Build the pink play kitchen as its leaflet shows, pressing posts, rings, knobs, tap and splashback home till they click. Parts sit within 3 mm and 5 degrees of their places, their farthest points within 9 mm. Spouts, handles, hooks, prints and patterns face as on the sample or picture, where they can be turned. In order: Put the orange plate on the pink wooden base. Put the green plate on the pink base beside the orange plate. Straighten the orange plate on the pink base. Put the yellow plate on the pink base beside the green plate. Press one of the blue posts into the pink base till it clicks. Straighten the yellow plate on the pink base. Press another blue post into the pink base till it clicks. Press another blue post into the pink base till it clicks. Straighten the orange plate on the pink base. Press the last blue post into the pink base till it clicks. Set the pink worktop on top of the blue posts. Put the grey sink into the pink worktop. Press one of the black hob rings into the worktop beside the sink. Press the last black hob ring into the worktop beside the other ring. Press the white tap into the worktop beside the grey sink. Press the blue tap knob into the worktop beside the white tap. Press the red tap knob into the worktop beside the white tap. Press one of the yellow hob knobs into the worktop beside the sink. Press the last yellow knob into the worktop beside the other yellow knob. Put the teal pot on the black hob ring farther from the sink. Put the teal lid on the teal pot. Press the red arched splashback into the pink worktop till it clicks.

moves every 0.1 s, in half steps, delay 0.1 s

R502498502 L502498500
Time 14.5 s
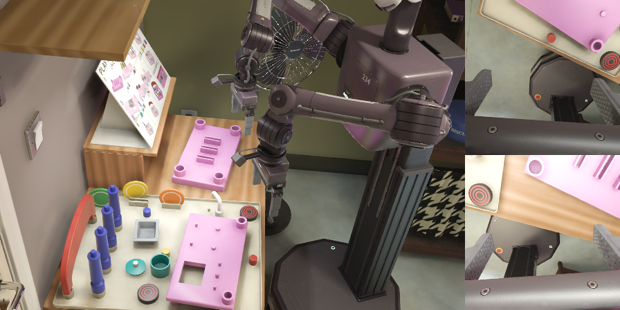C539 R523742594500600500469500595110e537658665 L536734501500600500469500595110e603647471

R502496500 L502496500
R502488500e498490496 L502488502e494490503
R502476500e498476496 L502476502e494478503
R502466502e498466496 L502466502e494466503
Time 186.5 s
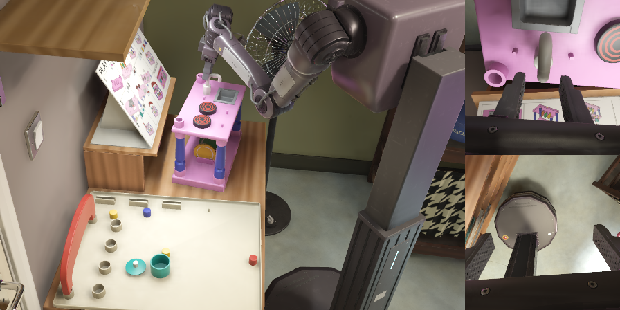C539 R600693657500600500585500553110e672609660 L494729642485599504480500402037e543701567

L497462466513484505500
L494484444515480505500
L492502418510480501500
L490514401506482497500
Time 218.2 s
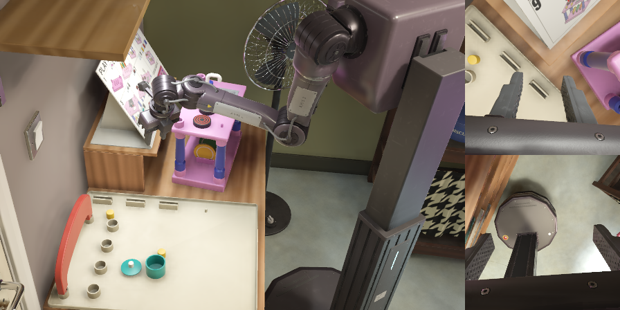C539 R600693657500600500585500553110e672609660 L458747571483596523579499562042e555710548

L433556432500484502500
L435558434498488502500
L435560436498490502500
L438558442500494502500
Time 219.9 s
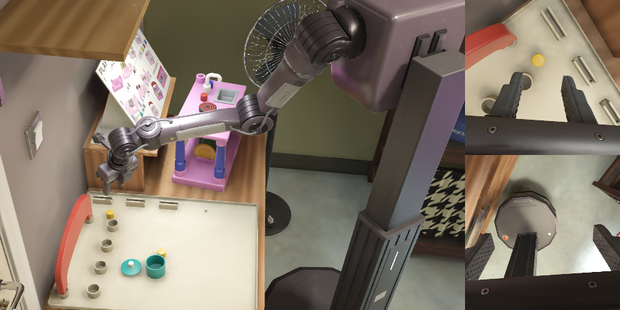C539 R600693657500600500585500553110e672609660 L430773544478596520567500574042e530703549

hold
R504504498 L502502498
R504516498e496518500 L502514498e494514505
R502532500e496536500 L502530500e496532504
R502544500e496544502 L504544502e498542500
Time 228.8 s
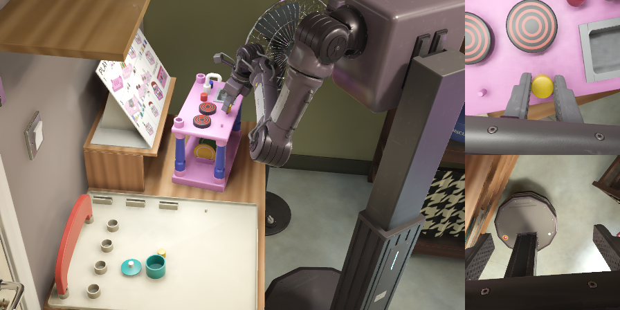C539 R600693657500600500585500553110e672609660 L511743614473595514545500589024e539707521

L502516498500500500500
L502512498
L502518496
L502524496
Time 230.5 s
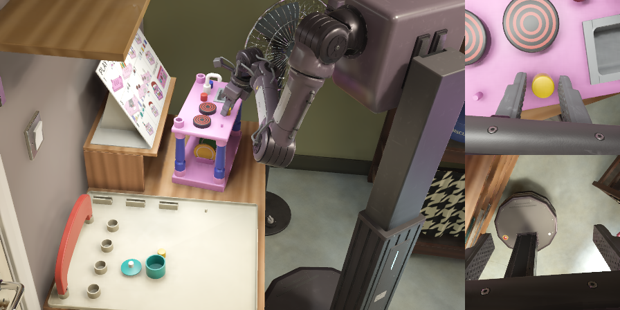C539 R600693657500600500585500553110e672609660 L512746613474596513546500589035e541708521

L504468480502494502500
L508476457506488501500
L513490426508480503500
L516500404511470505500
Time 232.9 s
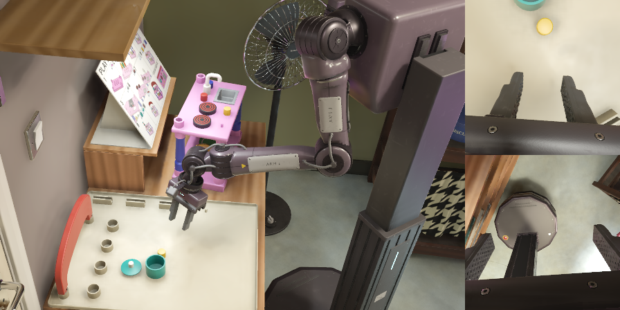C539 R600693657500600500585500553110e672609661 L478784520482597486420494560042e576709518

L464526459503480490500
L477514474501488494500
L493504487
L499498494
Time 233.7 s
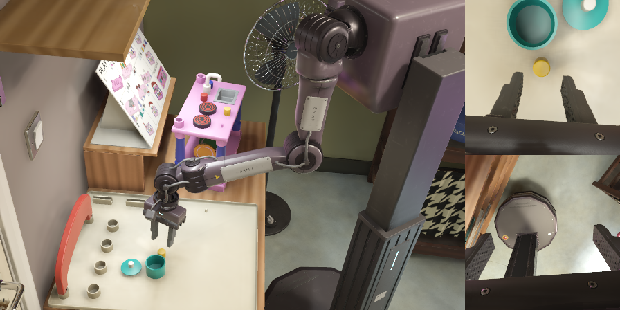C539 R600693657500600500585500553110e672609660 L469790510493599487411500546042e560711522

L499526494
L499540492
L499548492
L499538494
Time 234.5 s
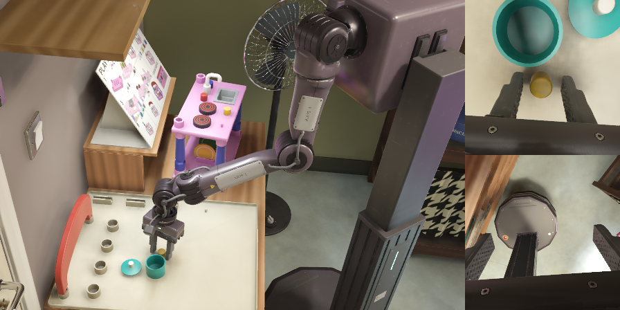C539 R600693657500600500585500553110e672609661 L468803509493599487411500546042e555711522

L504498500500500500470
hold
hold
hold
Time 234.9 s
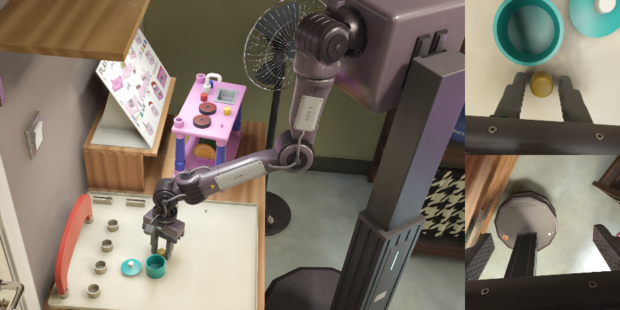C539 R600693657500600500585500553110e672609661 L469802509493599487411500546029e555711522

hold
hold
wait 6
L502486500
L505470506500502502500
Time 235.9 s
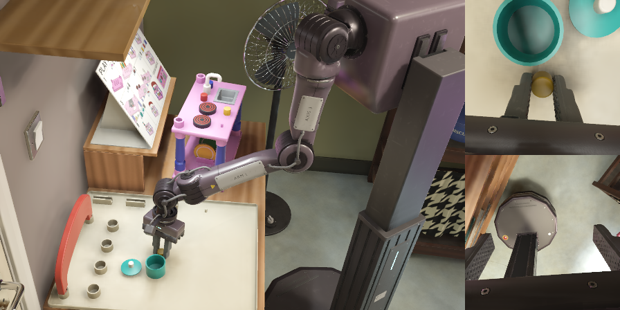C539 R600693657500600500585500553110e672609661 L469802509493599487411500546023e555711522

L512458523498508504500
L520450542498514504500
L528444557499520506500
L533438569499524506500
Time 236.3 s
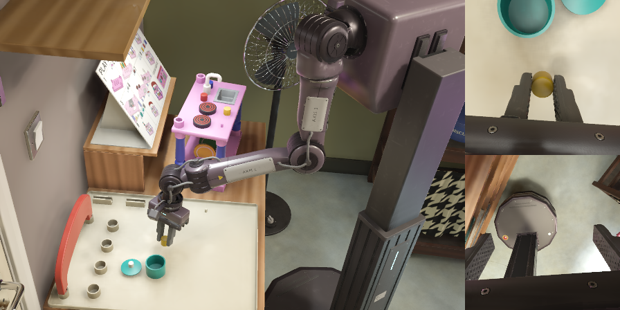C539 R600693657500600500585500553110e672609661 L471793515489599487415498552023e562711522

L536436575501526506500
L533436573501524506500
L533434571500524504500
L533434571500526502500
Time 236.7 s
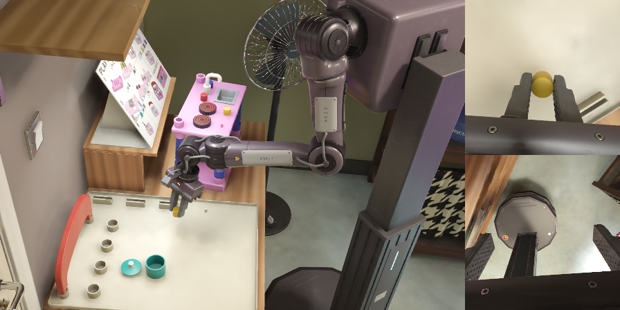C539 R600693657500600500585500553110e672609661 L479778532482598489426494568023e575709519

L533434571500526502500
L533434571500526500500
L533434571502526498500
L535434573502526498500
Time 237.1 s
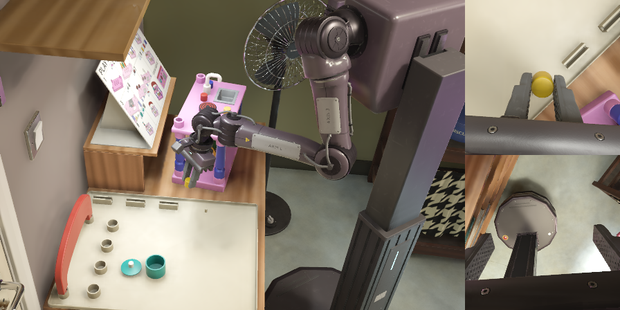C539 R600693657500600500585500553110e672609661 L485765546479598492439494579023e579707512

L536438575500528498500
L536442577500528498500
L538448579500530496500e471510511
L540452582499530494500e468514523
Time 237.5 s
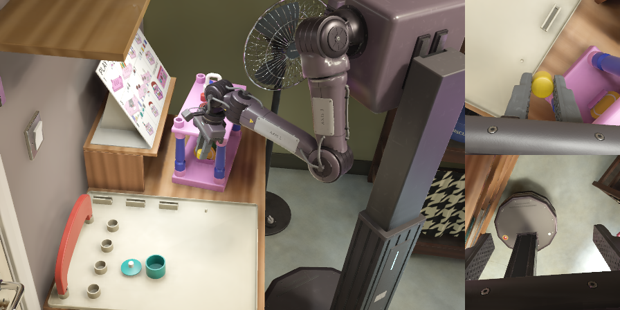C539 R600693657500600500585500553110e672609661 L494750565480598497460495591023e575706509

L541456584497530494500e463514530
L541460584498532496500
L540470580498530496500
L537478571498526496500
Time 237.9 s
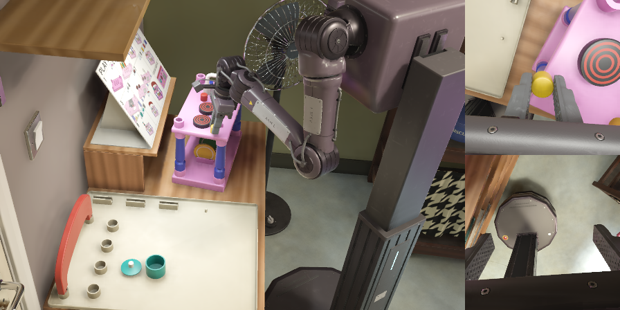C539 R600693657500600500585500553110e672609661 L503741584483598499483498598023e567709514

L527486552498518496500
L517492532498510496500
L508496515500506498500
hold
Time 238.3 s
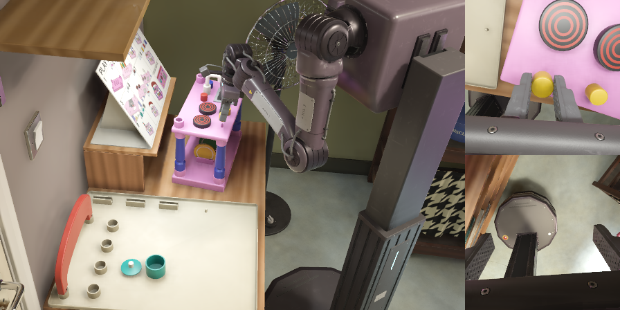C539 R600693658500600500585500553110e672609661 L508738595485599499495500600023e562711521

hold
hold
hold
hold
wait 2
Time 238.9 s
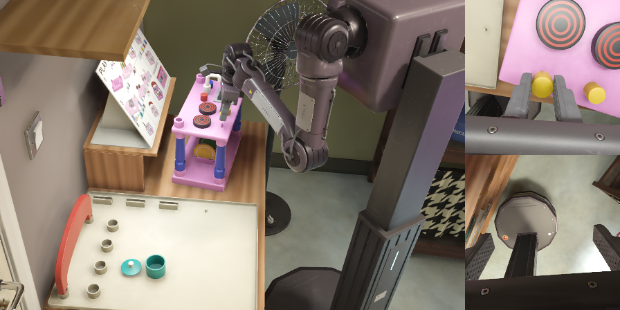C539 R600693657500600500585500553110e672609660 L508739595485599500495500600023e562711521

hold
L502510496
L502524496
L500530496
L500528498500502500500
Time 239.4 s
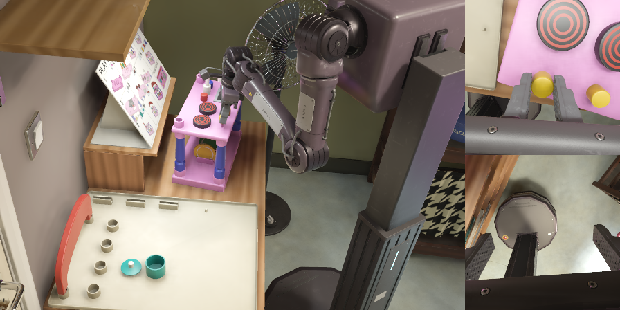C539 R600693657500600500585500553110e672609661 L508742595485599499495500600023e562710520

L500520498
L502514498
L502514498
L502516496
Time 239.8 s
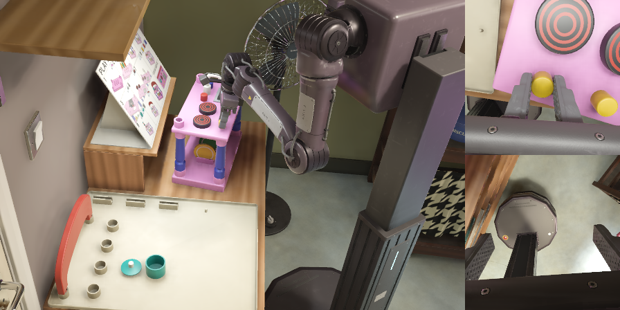C539 R600693657500600500585500553110e672609661 L508746595485599500496500600023e562710519

L502522496
L502526496
hold
hold
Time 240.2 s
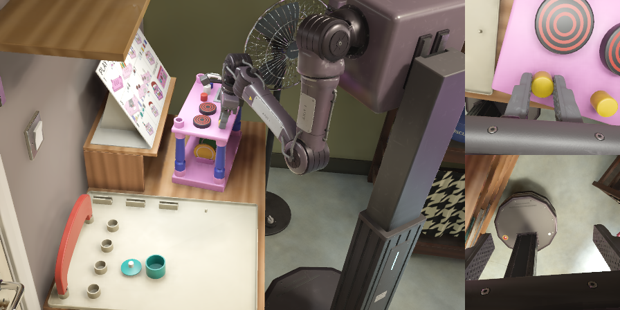C539 R601693657500600500585500553110e672609661 L508746595484599500496499600023e561710518

L502514496
L502502496498500496512
L504500496
hold
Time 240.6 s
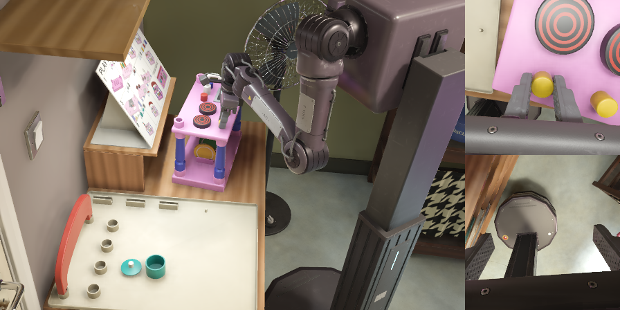C539 R600694658500600500585500553110e672609661 L508746595485599499495500600023e562710519

hold
hold
hold
L500496498
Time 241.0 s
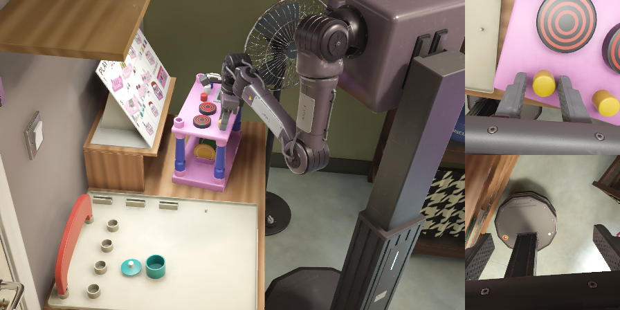C539 R600693657500600500585500553110e672609660 L509746595485599499496500600035e562710519

L500484498
L498470496500500500540
L492468485500496500540
L485472467502492500540
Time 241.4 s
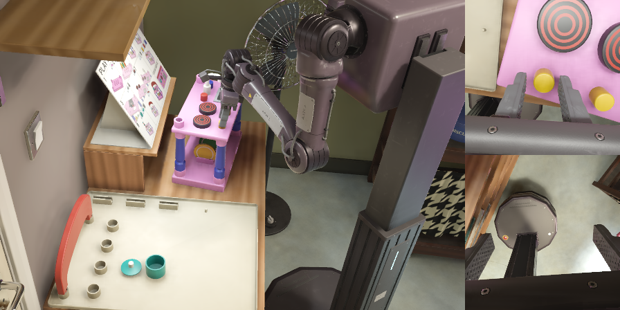C539 R600693657500600500585500553110e672609660 L508742594485599499496500600035e562710520

L472480443502488502540
L460490424500484500500
L453500412498480500500
L453510408498478500500e528498501
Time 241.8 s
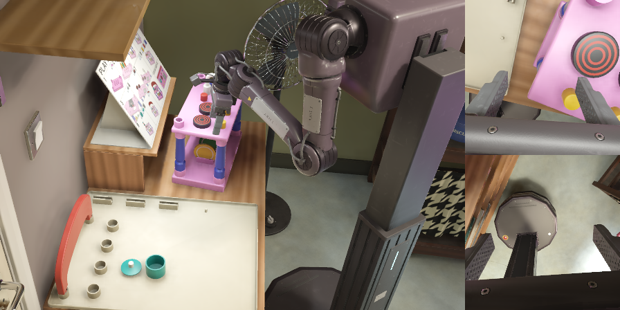C539 R600693657500600500585500553110e672609661 L501739581486599498485499599075e567710518

L453522410498478498500e525500510
L455532412498476496500
L457540416498476496500
L460546418498478496500
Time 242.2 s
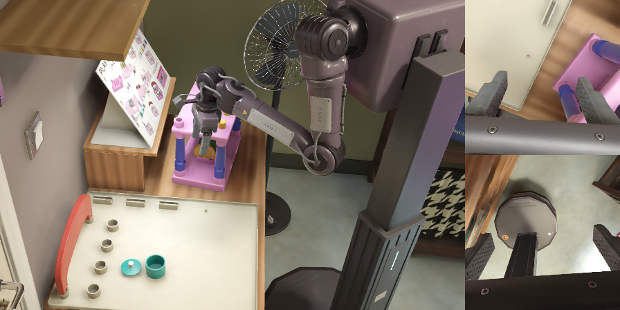C539 R600693657500600500585500553110e672609660 L492743564488599495470501595076e573709519

L462550417500480498500
L466552417500480498500
L468552417500480498500
L470552417500482498500
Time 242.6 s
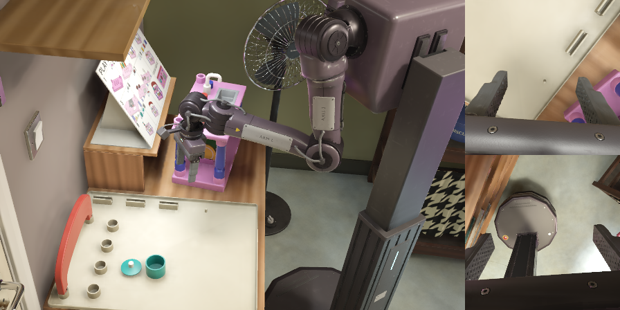C539 R600693657500600500585500553110e672609660 L482756543492599493453503588076e574710523

L471552414500482500500
L471550414500482502500
L471550416498482504500
L473552416498482504500
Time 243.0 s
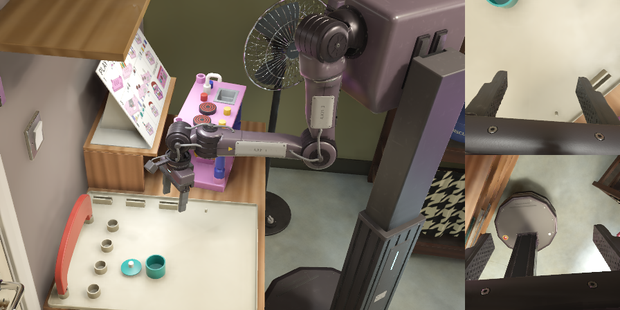C539 R600693657500600500585500553110e672609660 L476768525494600492441502581076e570711527

L475552414498482504500
L477552416499482506500
L478548420499484506500
L481542430498486504500
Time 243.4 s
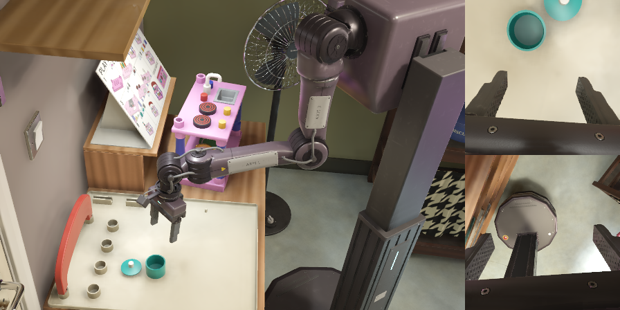C539 R600693657500600500585500553110e672609660 L471778509492599491432501573076e564711527

L487530449498490504500
L493518469498494504500
L498506484498496502500
hold
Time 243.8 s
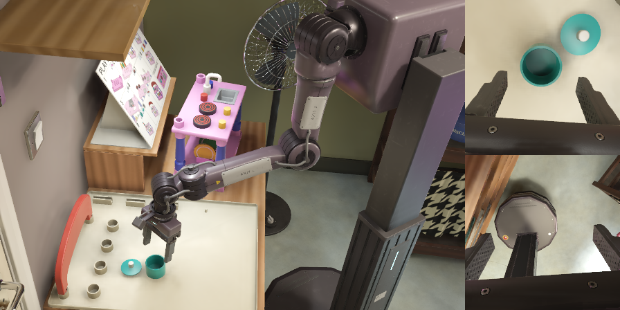C539 R600693657500600500585500553110e672609660 L467786497490599490426500568076e558711526

L504498500
hold
hold
hold
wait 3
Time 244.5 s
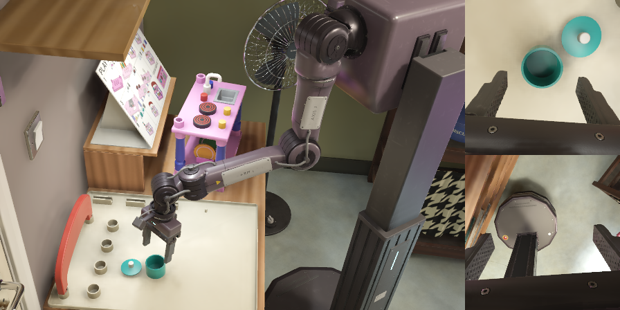C539 R600693657500600500585500553110e672609661 L467786496490599489426500567076e558711525

L502514498
L500532496
L495546494
L495552492
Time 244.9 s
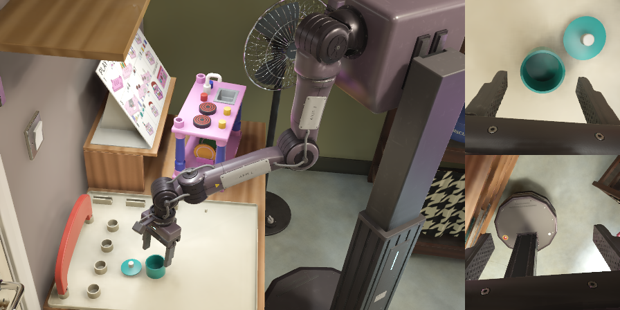C539 R600693657500600500585500553110e672609661 L467789496490599489426500567076e557711525

L495542494
L500526498
L500512498
hold
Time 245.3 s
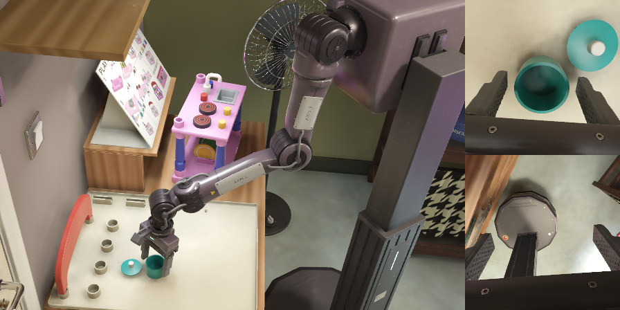C539 R600693657500600500585500553110e672609660 L466799495490599489426500567076e553711524

hold
L504498500500500500476
hold
hold
hold
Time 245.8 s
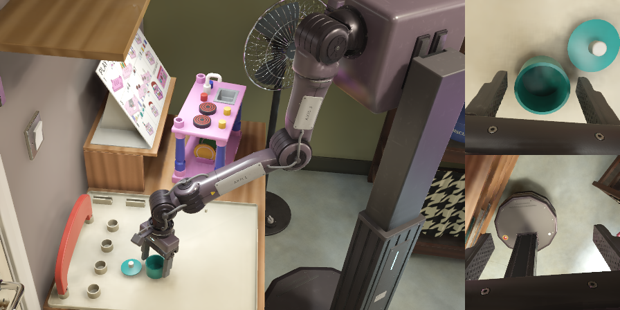C539 R600693657500600500585500553110e672609660 L466799495490599489426500567075e552711524

L502498500
hold
hold
L502498500500500500496
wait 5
L502480502
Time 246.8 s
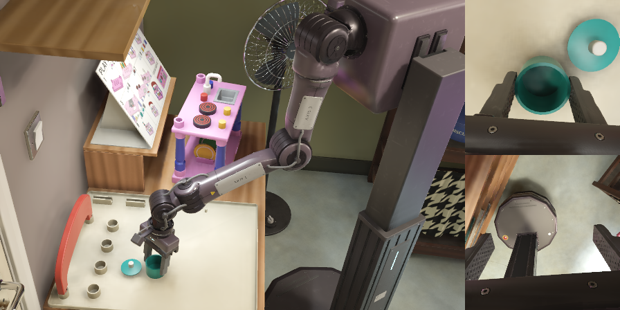C539 R600693657500600500585500553110e672609661 L466799495490599489426500567055e552711524

L505462510500502500500
L511444533502506500500
L516432557502510500500
L521426570500512500500
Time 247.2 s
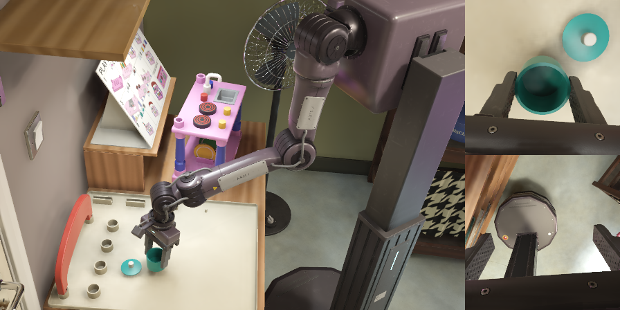C539 R600693657500600500585500553110e672609661 L467794497490599489426500568055e557711525

L524426578500514500500
L524428582500514498500
L522430582500514498500
L523432584502516500500
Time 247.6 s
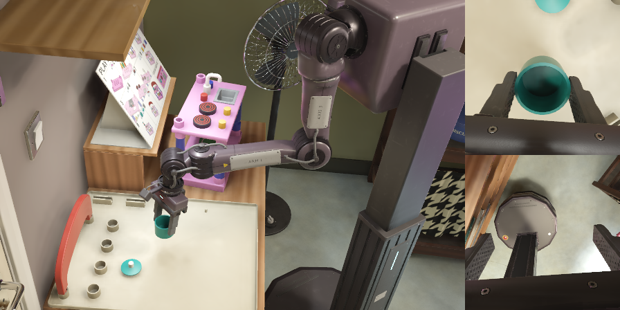C539 R600693657500600500585500553110e672609661 L471776515489599490434500575055e567711527

L525434584502516500500
L523434584500514500500
L523436586500512500500
L523438588500512500500
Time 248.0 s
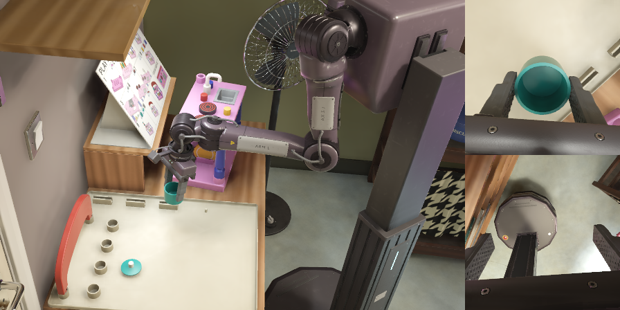C539 R600693657500600500585500553110e672609660 L476761534488599492443500582055e572710523

L523440590500514500500e481500488
L523444592502512502500e475502494
L524448594502512502500
L524452596502512502500
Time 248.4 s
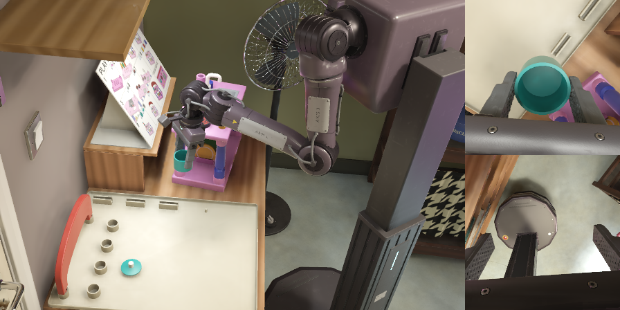C539 R600693657500600500585500553110e672609661 L481748555486599493451500587055e569710519

L524454596502512502500
L526460600502514500500
L528468600502514500500
L528474596500512498500
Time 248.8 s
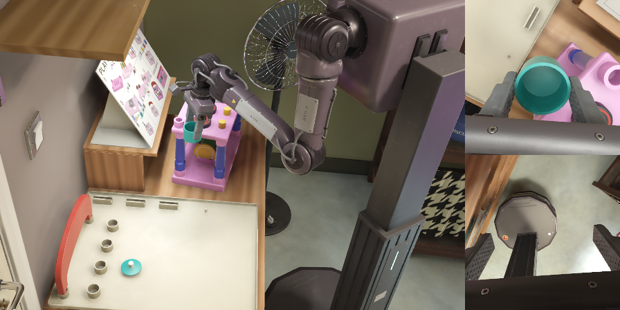C539 R600693657500600500585500553110e672609660 L487738577485599495460498592055e559711520

L527480588500512498500
L521488564500510498500
L514492539500506498500
L508496517
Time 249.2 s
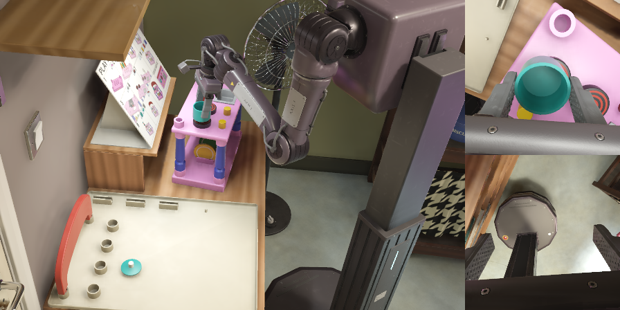C539 R600693658500600500585500553110e672609660 L492734596485599495468500595055e550711529

hold
hold
hold
hold
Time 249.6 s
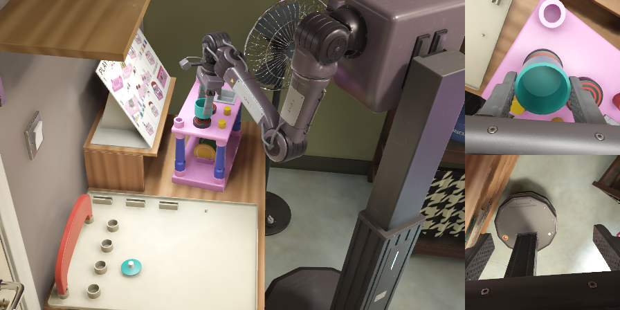C539 R600693657500600500585500553110e672609660 L493734598486599496469500595055e549711530

hold
L500506498
L500516498
L500520498
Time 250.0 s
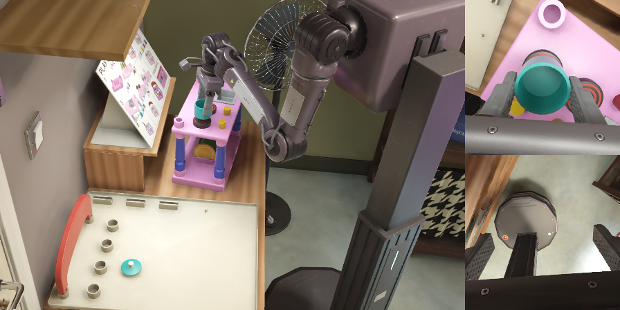C539 R600693657500600500585500553110e672609660 L493735598486599496469500595055e549711530

L500518498
L502514498
L502510498
hold
